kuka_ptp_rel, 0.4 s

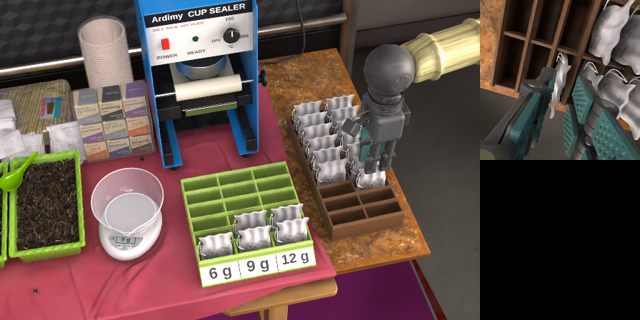R joints 132 75 53 129 100 88 8, 530 -383 115, 1 0 -100, 68 -73 0, 20. Torso joints 422. Base. Camera 235 640 1274, 34 -58 -74, -87 -48 -2

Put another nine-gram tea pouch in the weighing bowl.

PTP_REL {A1 -1.92, A2 0.31, A3 -1.72, A4 0.57, A5 -2.74, A6 -2.44, A7 0.27}
